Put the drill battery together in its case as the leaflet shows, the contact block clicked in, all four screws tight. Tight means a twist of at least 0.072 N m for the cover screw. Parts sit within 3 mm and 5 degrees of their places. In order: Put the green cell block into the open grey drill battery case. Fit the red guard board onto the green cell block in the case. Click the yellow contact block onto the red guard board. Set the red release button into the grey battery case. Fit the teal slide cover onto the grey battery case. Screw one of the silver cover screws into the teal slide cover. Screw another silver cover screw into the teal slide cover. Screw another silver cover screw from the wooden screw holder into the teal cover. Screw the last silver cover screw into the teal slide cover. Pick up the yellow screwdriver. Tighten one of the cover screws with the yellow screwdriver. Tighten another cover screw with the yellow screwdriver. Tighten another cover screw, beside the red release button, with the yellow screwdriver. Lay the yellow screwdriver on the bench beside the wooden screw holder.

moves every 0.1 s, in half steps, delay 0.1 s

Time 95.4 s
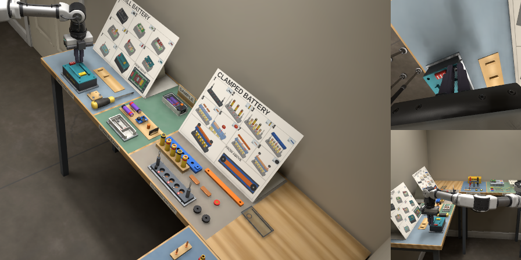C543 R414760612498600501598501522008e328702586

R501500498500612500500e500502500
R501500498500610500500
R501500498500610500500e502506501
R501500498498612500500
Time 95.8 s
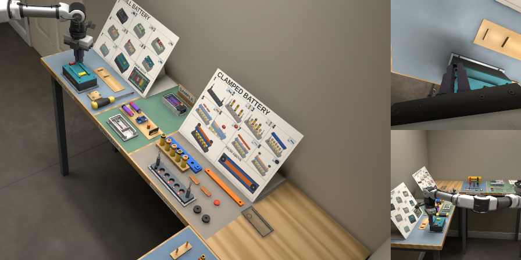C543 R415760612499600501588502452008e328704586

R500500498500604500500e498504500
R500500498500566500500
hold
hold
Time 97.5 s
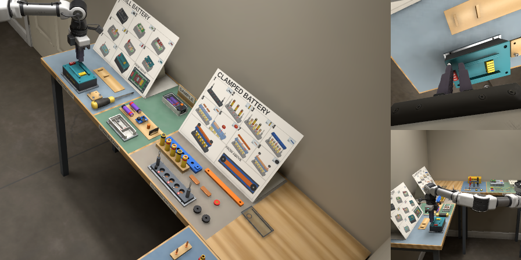C543 R419754602499600501577501436013e330701585

R520498458500392500505e511486495
R514502467500392500500e509486496
R514500467500392500500e511486495
R514500467500392500500e511488495
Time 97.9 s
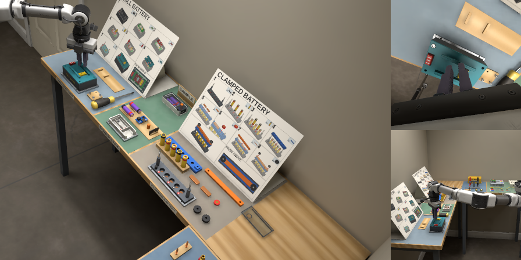C543 R422754596499600501600501501013e332698584

R514500467500392500500e511488495
R514500467500392500500e509486494
R516500467500394500500e513484493
R516500467500394500500e515484492
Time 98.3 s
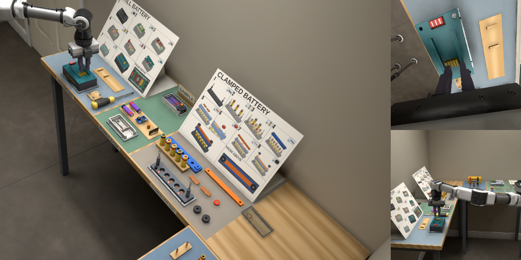C543 R425754589498600501569500573018e335695583

R514500467500392500500e515484492
R515500469500392500500e512482491
R515500469500392500500e514480490
R515500469500392500500e516482490
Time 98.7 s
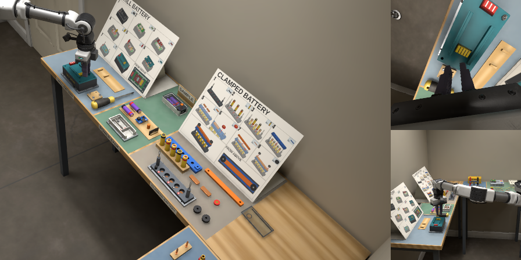C543 R428754582498600501495499600018e338691581

R515502469500392500500e514480488
R514502467500394500500e515480488
R514504467500400500500e514480488
R513522470500436500500e515494492
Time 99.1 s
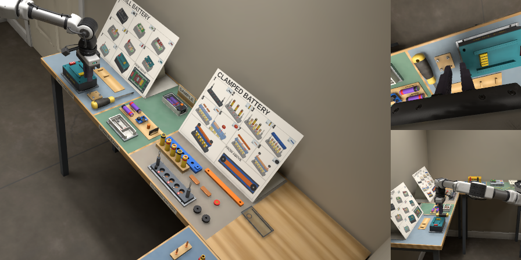C543 R431755575498600501426498567018e342686578

R513540476e514512499
R507544486e509518502
R503534495
R500518498
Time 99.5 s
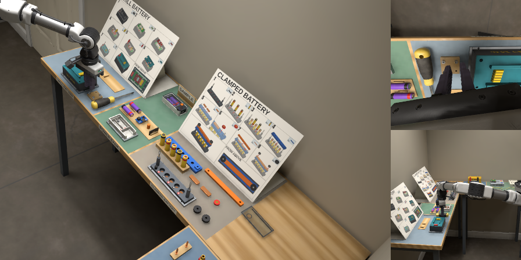C543 R433763572498600501420498560018e344689578

hold
hold
hold
R500512502500500498500
R499524502
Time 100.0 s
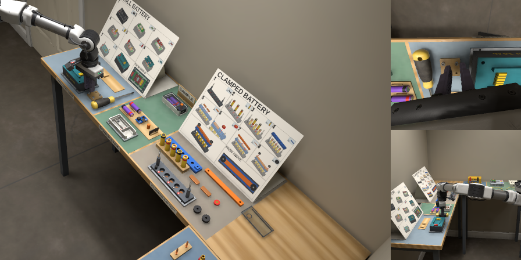C543 R433764572498600501420498560018e344690578

R499528502
R499524502498500500500
R500514500
R500506500
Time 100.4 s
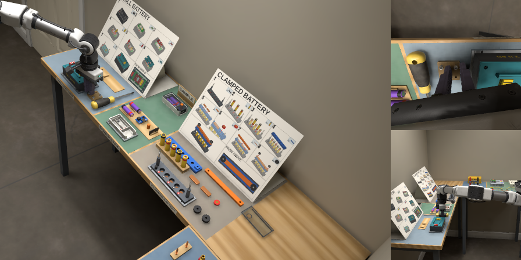C543 R433769572499600500420499560018e344693579

hold
R500500500500500500482
hold
hold
hold
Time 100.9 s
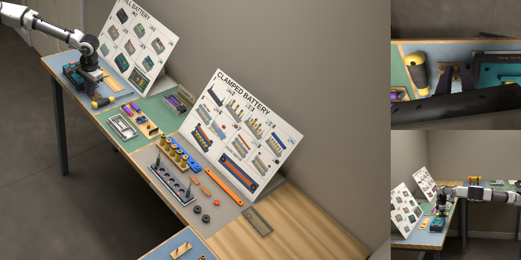C543 R433769572499600500420499560012e344693579

hold
hold
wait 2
R500482500
R500462500
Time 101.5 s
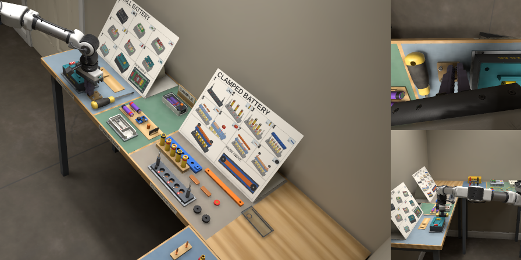C543 R433767572499600500420499560008e344693579

R498444500e494468493
R499436502500494500500e496464491
R495452503500460500500e489484499
R489476505500424500500e486496503
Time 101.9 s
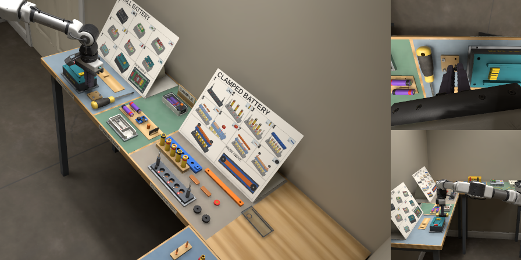C543 R432756572499600500413499550008e342687578

R487490507500408500500
R487488507500404502500e487502505
R487488505499404502500e487504505
R487490505498404500500e486496503
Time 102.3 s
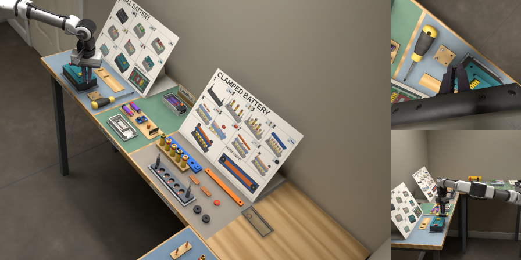C543 R429754574499600500402499481008e339687579

R487488507500404500500e485502506
R485488508500404500500
R472498513500404500500
R461504518500410502500e465478501
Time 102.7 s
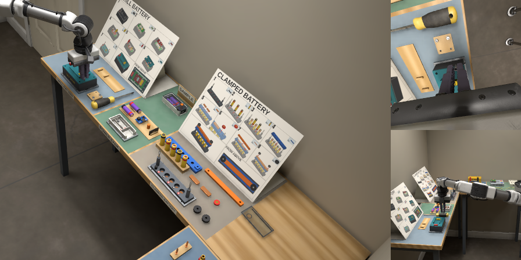C543 R424752576499600500445500416008e335686580

R470512514498444500500
R487516505498480500500
R496514501
hold
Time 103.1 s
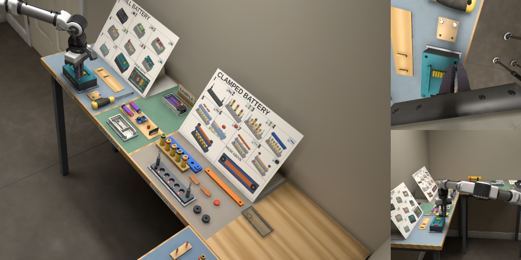C543 R421755578499600499460499408008e331685581

hold
hold
R502508501502500500500
R502516501
R502518501502500500500
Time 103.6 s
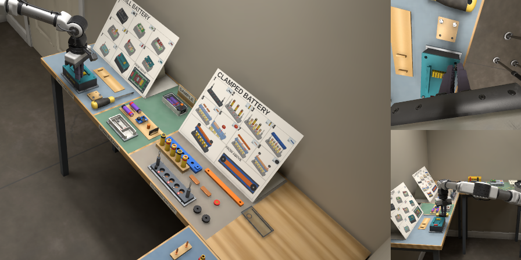C543 R422756578499600500460500408008e332686581

R502516501
R500514500
R500512500
R500508500
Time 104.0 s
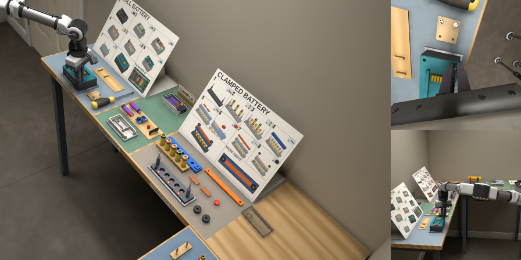C543 R422759578499600501460500408008e332687581

hold
hold
R500502500500546500500e500506502
R500502500500590500500
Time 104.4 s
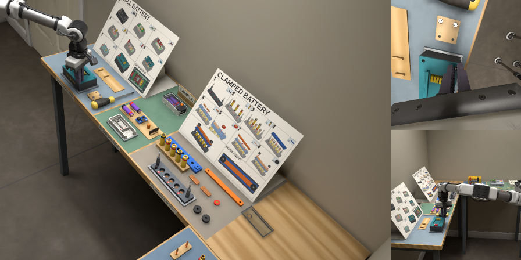C543 R422759578499600501448500414008e332688581

R500502500500608500500e498520507
R500502500500610500500
R500502500500612500500e500520506
R500502500500612500500
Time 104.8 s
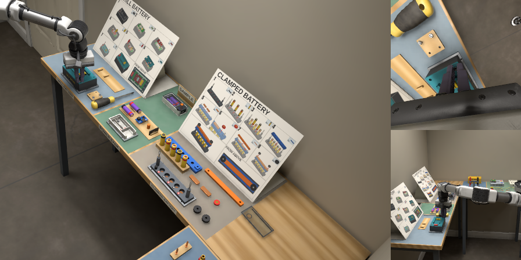C543 R422759578499600500402499478008e332692583

R500502500502610500500e499518504
R500502500502610500500
R500502500500610500500e501516504
R500502500500610502500
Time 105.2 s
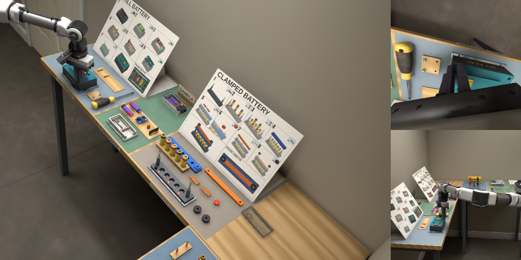C543 R422760578499600501424499565008e331696584

R500502500500610500500e503516503
R500502500500610500500
R500502500500610500500e500512502
R500502500500610500500
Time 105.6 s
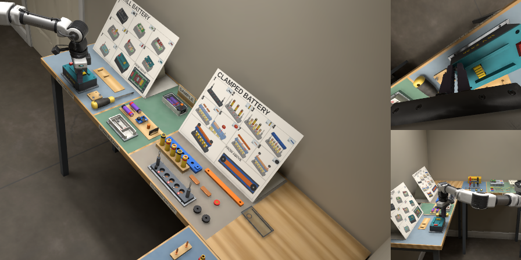C543 R422760578499600500485499599008e331700585

R500502500502610500500e500512502
R500502502502610500500
R500502502500610500500e502510501
R500502502500608500500
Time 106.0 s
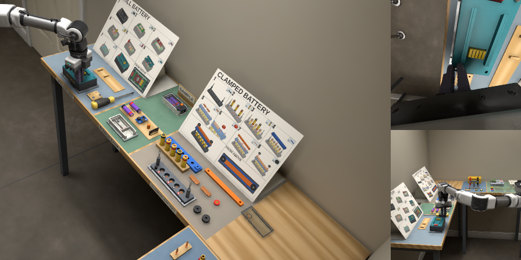C543 R422760578499600500563500578008e332702585

R500502500502608500500e502510501
R500502500502610500500e498506500
R500502500500610500500
R500502500500610500500e502512501
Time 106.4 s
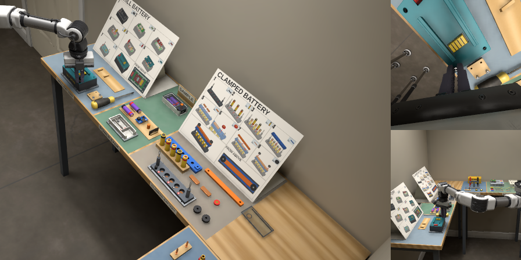C543 R422760578499600501600501498008e332704585

R500502500500610500500
R500502500500610500500e498504500
R500502500500610500500
R500502500500608500500e498504500
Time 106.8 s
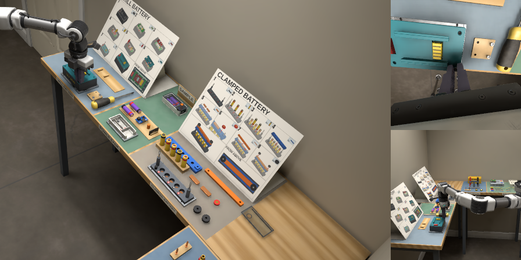C543 R422760578499600501566501425008e332706585

R500502500502608500500
R500502500502602500500
R500502500500564500500e500502500
R500502500500524500500
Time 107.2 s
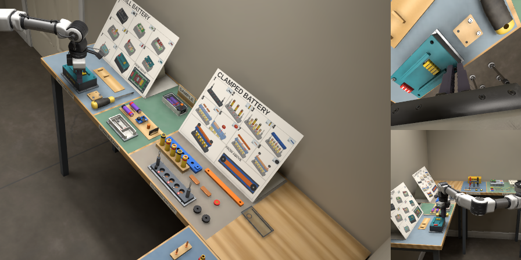C543 R422760578499600501515501401008e332707586

hold
hold
R500502500500498500510
R500502500500498500505
hold
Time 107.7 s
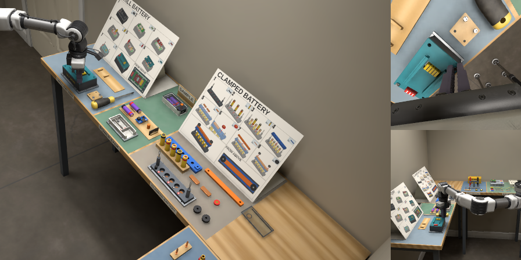C543 R422760578500600501513501401013e332707585

hold
R500498500500498500500
R500488500500484500500
R502480500500464500500
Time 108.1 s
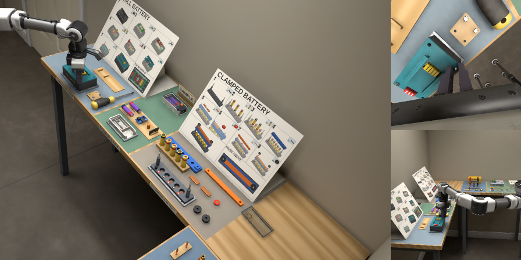C543 R422758578499600501522501402013e332707585

R502484500500434500500
R500494500500410500500e502492500
R498500500498400500500e502490500
R498502500498398500500
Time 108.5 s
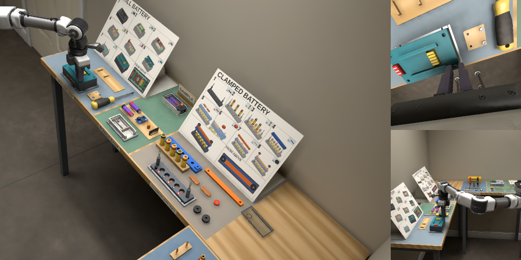C543 R422757578499600501571501429013e332705585

R500502500500396500500e498488499
R502500500500396500500
R500498500500398500500e498488499
R500500500500398500500
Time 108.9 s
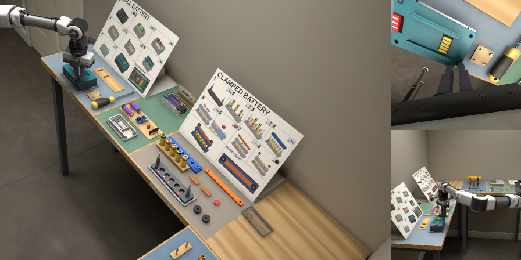C543 R422757578499600501600501508013e332703585

R500500500500396500500e500488498
R500500500500396500500
R500500500500398500500e500488498
R500500500500398500500
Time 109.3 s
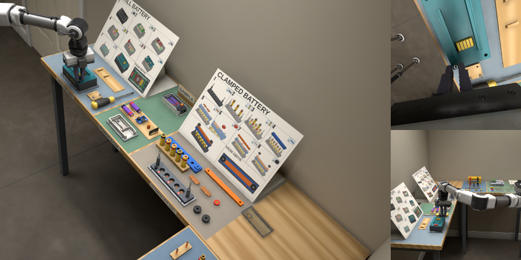C543 R422757578499600501566500575013e332700585

R500500500500396500500e500486498
R500500500500396500500
R500500500500398500500e497482497
R500500500500398498500
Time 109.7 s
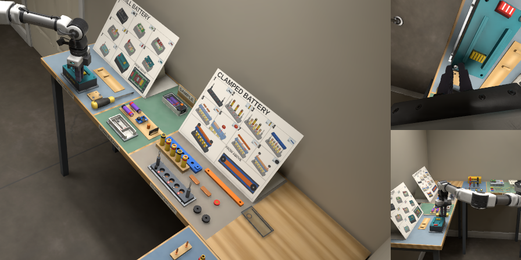C543 R422757578499600501495499600013e332697584

R500500500500396500500e497484497
R500500500498396500500
R500500500498398500500e501484496
R500500500500398500500
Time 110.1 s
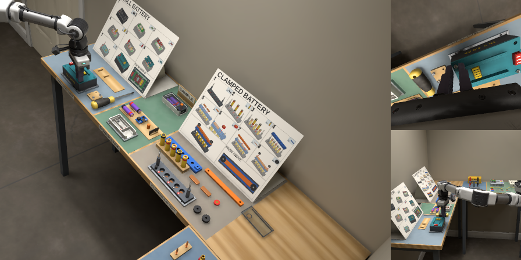C543 R422757578499600501433499575013e332694583

R500498500500396500500
R500500500500396500500e499484496
R500500500500396500500e500476494
R500502500500402498500
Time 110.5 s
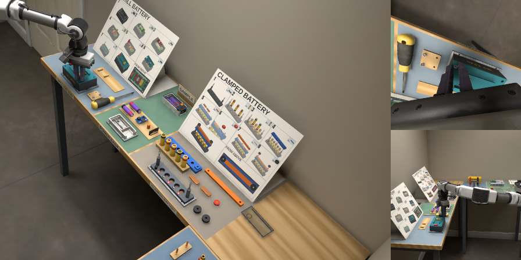C543 R422757578499600501400499507013e332690582

R500510500500424498500
R500518500500450500500e501496498
R500514500500476500500e503494497
R500504500500492500500e502498500
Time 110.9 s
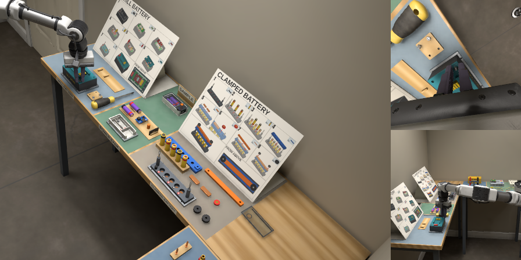C543 R422760578499600501406500466013e332689582

hold
R500500500500500500487
hold
hold
hold
